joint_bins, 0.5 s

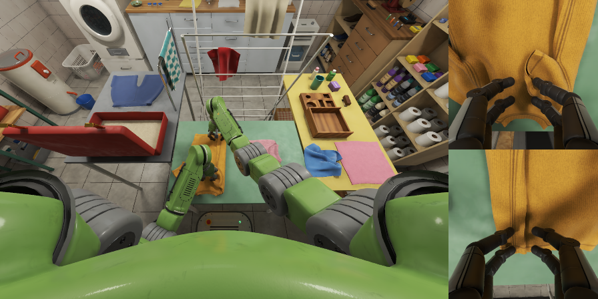R joints -25 42 -1 48 145 109 80, 585 38 846, 0 0 -100, 0 100 0, 27, tips 18 -21 147, 18 22 146, -18 21 147, -18 -22 147. L joints -22 -34 45 93 133 129 -114, 339 91 850, 0 0 -100, -1 -100 0, 29, tips 19 22 147, 18 -22 147, -18 -22 147, -18 22 147. Torso joints 778. Base. Head 0 62. Camera 98 1 1605, 47 0 -88, 0 -100 0

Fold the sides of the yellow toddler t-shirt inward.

124 131 131 128 124 135 128 67 128 126 128 128 129 128 128 130 128 128 127 128 140 119 138 132 122 138 110 75 128 130 128 128 126 128 128 126 128 128 130 128 128 128 128 128 128 128
